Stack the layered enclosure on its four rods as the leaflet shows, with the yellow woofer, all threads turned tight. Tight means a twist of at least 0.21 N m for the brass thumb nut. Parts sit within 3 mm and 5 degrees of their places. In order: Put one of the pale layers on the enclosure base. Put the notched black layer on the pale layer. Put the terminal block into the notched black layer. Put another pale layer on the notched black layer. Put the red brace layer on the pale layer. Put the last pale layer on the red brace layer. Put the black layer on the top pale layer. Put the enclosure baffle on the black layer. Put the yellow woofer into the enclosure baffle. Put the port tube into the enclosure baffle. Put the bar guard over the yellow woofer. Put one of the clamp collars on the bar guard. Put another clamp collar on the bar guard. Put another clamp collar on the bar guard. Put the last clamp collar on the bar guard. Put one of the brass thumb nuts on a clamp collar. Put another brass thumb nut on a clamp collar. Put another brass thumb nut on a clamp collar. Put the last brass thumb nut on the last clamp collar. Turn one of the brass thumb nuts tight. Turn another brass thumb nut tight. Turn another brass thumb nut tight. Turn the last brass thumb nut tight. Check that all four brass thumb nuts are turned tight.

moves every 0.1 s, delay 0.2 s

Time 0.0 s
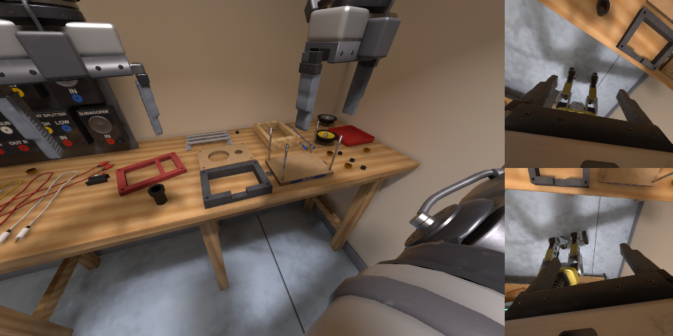C536 R527528319500600500583500556110e592493296 L446531305500600500583500556110e407494247 E466537

hold
E510501
E536503
E569505
E596507
E606508
E596508
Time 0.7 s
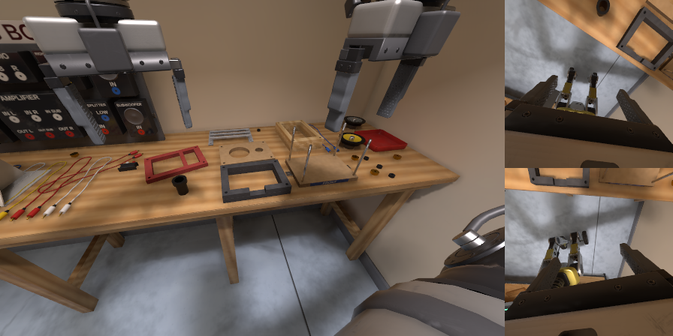C537 R547527309500600500594500535110e605493272 L465531315500600500594500535110e413494268 E480538

E566506
hold
hold
hold
hold
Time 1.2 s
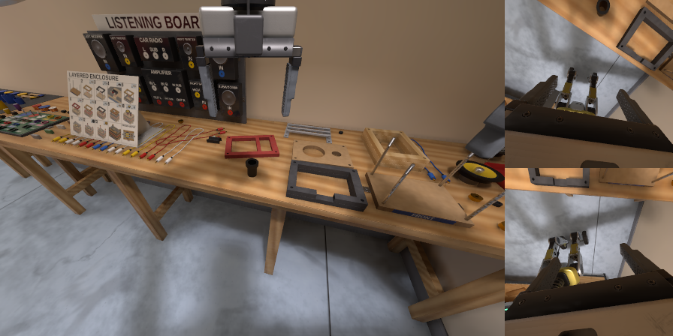C539 R571527287500600500600500501110e613492232 L496530321500600500600500501110e431493294 E500540

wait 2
L495502504500506500460
L487504509500513500460
L476508516500523500460
L467511523500533500460
L462513527500539500500e476517503
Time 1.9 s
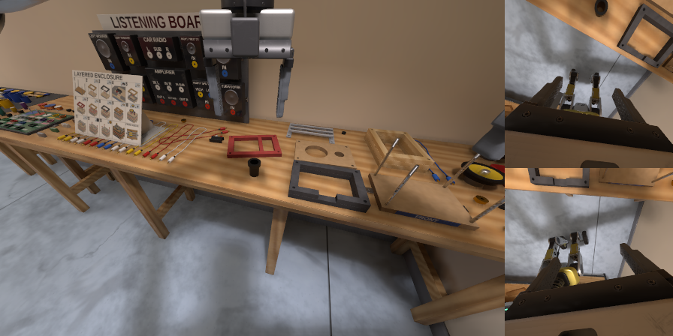C539 R571527287500600500600500500110e613492232 L492531323500600500599500486070e427497295 E500540

L460513529500541500500e477509498
L459513529500542500500e479509498
L459513529500543500500e482513500
L459514529501543501500e484515501
L459514529501543501500e486514500
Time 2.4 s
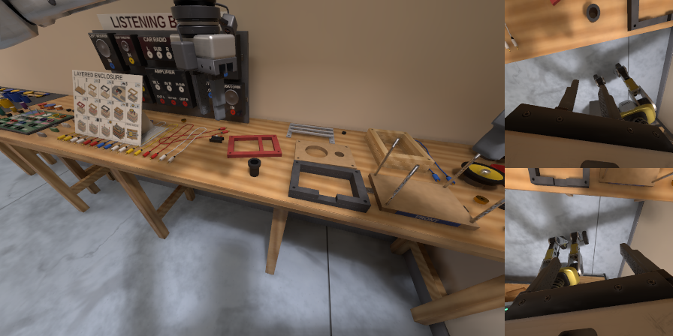C539 R571527287500600500600500500110e613492232 L471538338501600499564499423037e415504296 E500540

L459514529500544500500
L459514529500544500500
L459514529501543500500
L460513529501542500500
L461512528501541500500
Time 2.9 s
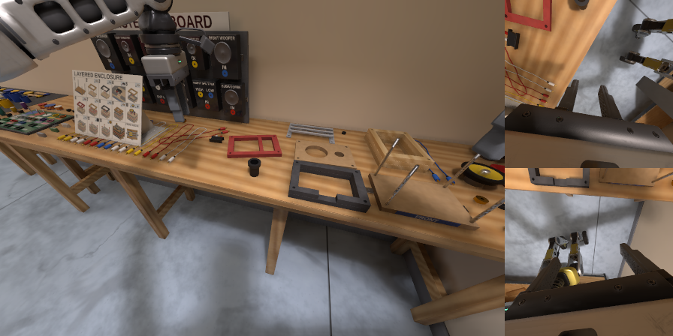C539 R571527287500600500600500500110e613492232 L448546354500600499487499401037e410512297 E500540

L465511525501538501500
L475509519501528501500
L485505512500518500500
L494502506500509500500
hold
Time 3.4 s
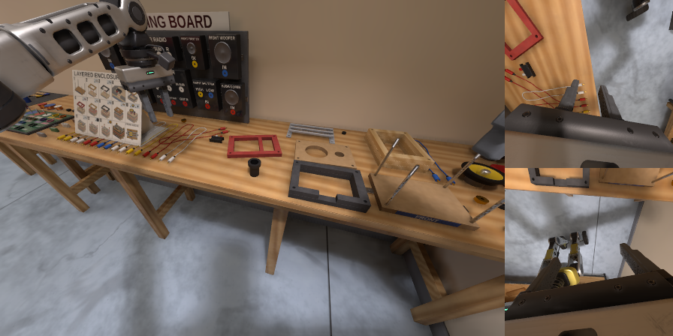C539 R571527287500600500600500500110e613492232 L431552366500600500433500426037e413516299 E500540

hold
hold
B500500499
B500500492
B500500479
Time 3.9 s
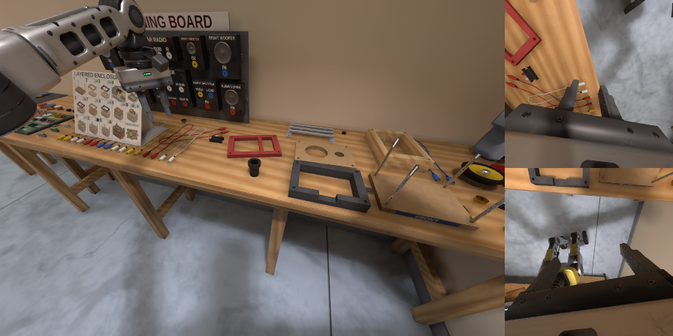C539 R571527287500600500600500500110e613492232 L429553368500600500427500431037e415516300 E500540

B500500465
R501500499 B500500452
R501500499 L502500500 B500500441
L501500500500501500500 B500500433
L501500500 B500500429
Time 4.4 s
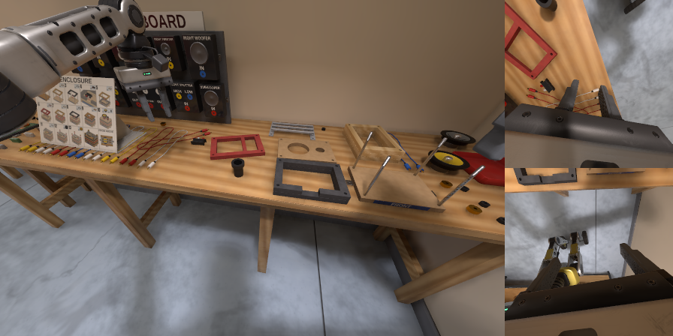C539 R572527286500600500600500500110e614492231 L429552368500600500427500431037e415516300 E500540

B500500429
B500500432
B500500437
R500500500 B500500445
B500500457
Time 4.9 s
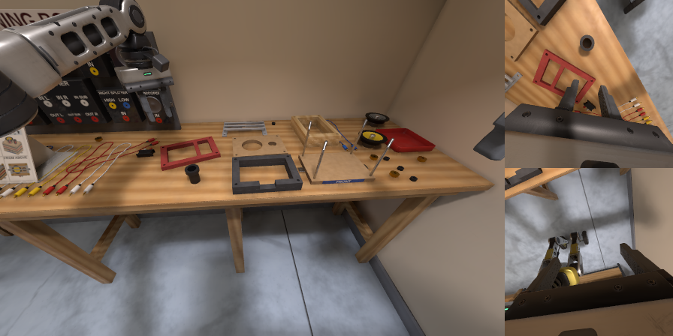C539 R572527286500600500600500500110e613492231 L430552368500600500427500432037e415516300 E500540

L499500500 B500500470
B500500485
R499500501 L498500500e498496497 B504500493
B513500488
B525499474
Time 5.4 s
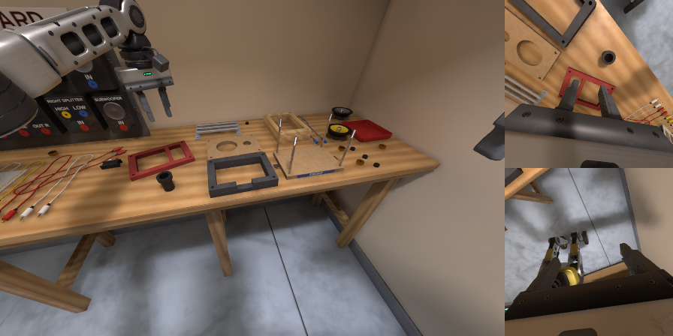C539 R572527287500600500600500500110e613492232 L429552368500600500427500432037e415515300 E500540

R501501502 B537499460
L502501502 B548498449
B555497441
L501501502 B560496435
L502500501 B563496433
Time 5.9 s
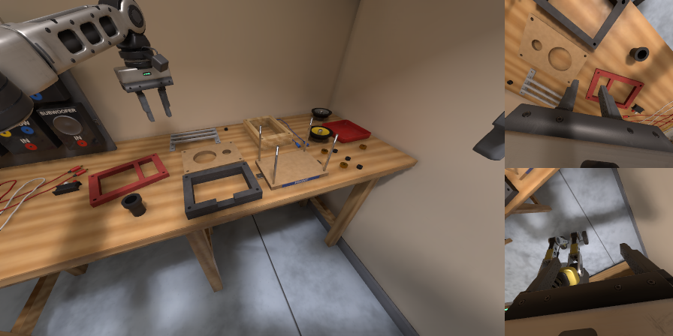C539 R572527287500600500600500500110e614492232 L429552368501600500427500432037e415515299 E500540

R501500500 B563496433
B559497436
B553497442
B546497450
B537498461
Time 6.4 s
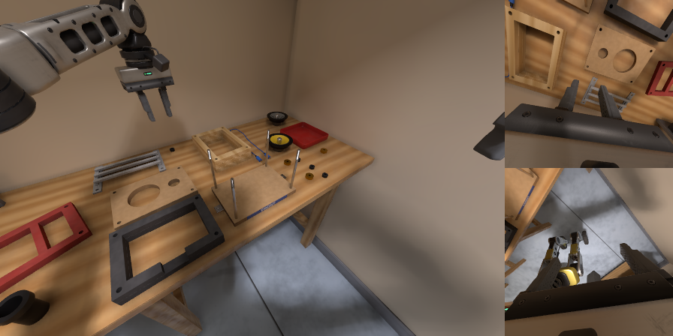C539 R572527286500600500600500500110e614492231 L430553368500600499427500432037e415515299 E500540

L499499499 B525499473
L498499498 B512500486
R499499498 L498498497501499500500
hold
R499500500
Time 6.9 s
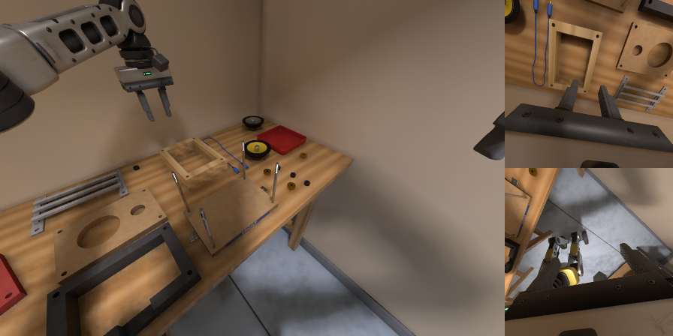C539 R572527287500600500600500500110e613492231 L429552368500600500427500432037e414515299 E500540

L500501501
hold
hold
L500501500
L499509500
L498520500
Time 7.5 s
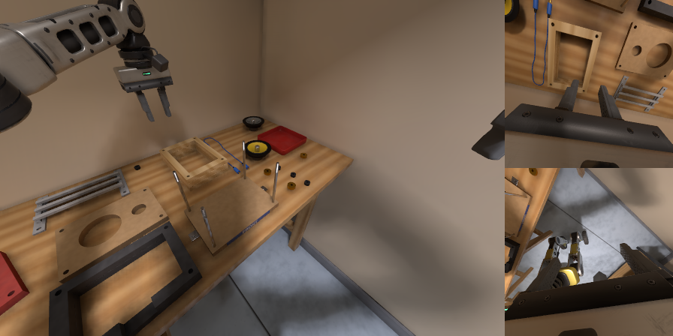C539 R571527287500600500600500500110e613492232 L429552368500600500427500431037e414515299 E500540

L497536500
L497549500500499500500
L497551500
L497544500
L499530500e496510499
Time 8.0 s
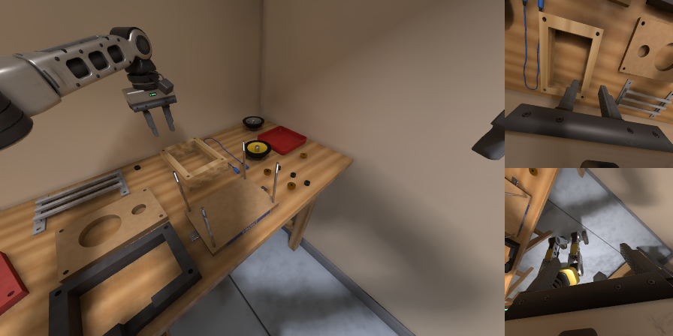C539 R571527287500600500600500500110e613492232 L428570368500600500428500431037e408525299 E500540

L500517500
L500506500
hold
L500500500
hold
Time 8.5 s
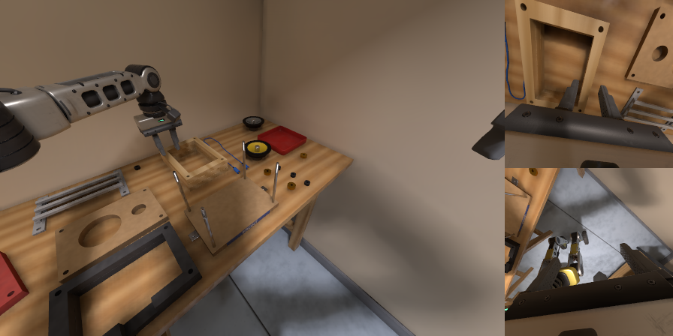C539 R571527287500600500600500500110e613492232 L427582368500600500428500431037e407528298 E500540

hold
L500504500
L499510500
L499517499
L500523499
L500524500
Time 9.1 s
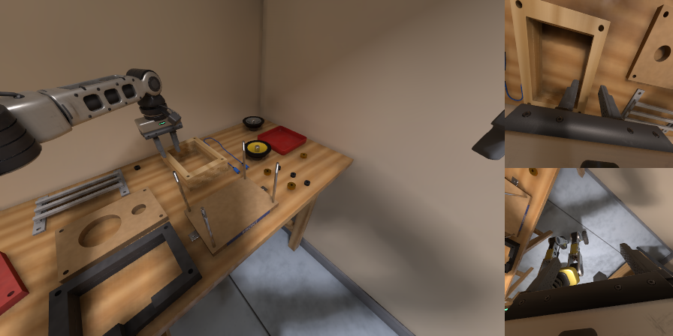C539 R571527287500600500600500500110e613492232 L427586367500600500428500431037e406530298 E500540

L500522500
L500516500
L500511500
L500505500
L500502500
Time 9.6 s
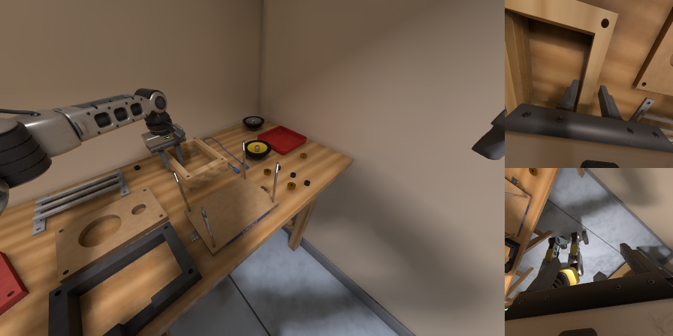C539 R571527287500600500600500500110e613492232 L427596367500600500428500431037e407535298 E500540

hold
L500500500500500500463
hold
hold
hold
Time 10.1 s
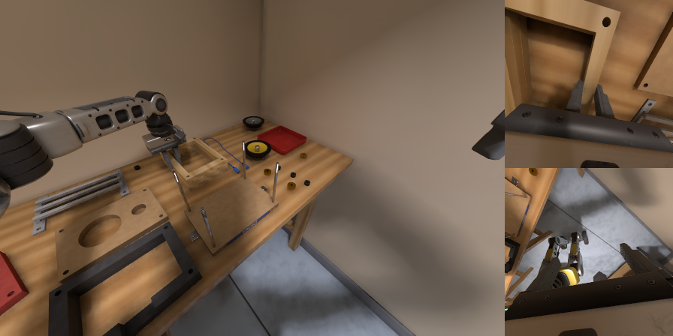C539 R571527287500600500600500500110e613492232 L427597367500600500428500431021e407536298 E500540

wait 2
L502493499500499500500
L504484496500497500500
L511470490500492500500
L518459483501486499500e487479492
L525455475501480499500e487476492
L530457469500476499500e489478491
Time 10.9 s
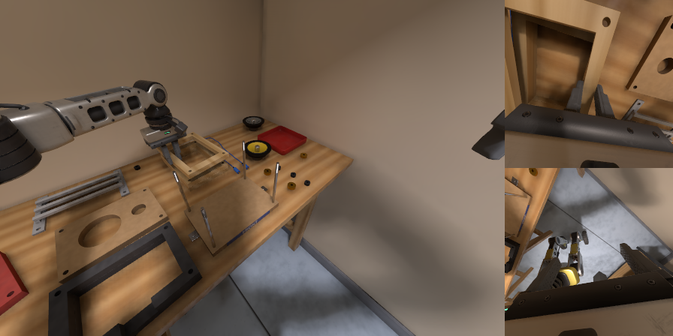C539 R571527287500600500600500500110e613492231 L432585363500600500437500422021e403530296 E500540

L534457467499474499500e495479494
L535458466499473500500e499481496
L537461465500472500500e502480497
L538465463500471499500e505479498
L540471461500469499500e507482499
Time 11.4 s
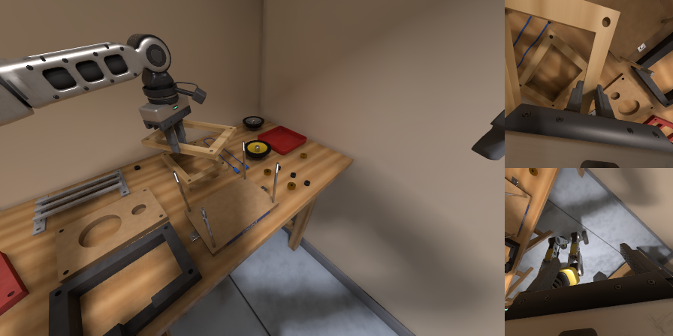C539 R571527287500600500600500500110e613492232 L450563345500600501482500402021e401519293 E500540

L543476460500468499500e511482501
L545482458499466499500e516481503
L544487457499466500500e519481503
L539492462500470500500e519483503
L533495469500476499500e518486503
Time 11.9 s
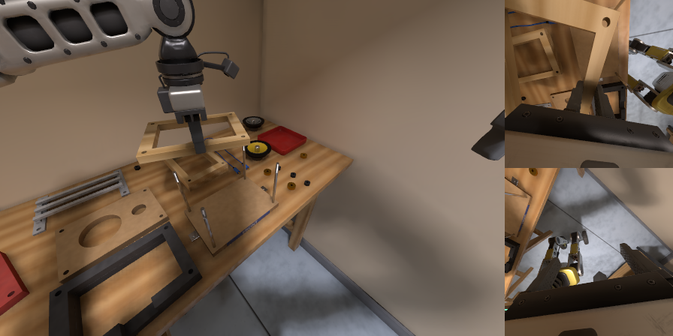C539 R571527287500600500600500500110e613492232 L472551323500600500543500410021e408508294 E500540

L522500479500484499500
L512505489500491500500
L506507496500496500500
L502508499
L500506500
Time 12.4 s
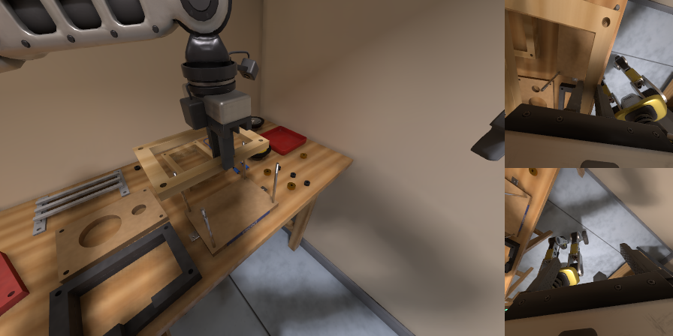C539 R571527287500600500600500500110e613492232 L483552313500600500566500425021e413505295 E500540

hold
hold
L500500500
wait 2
L504502501
L510506502
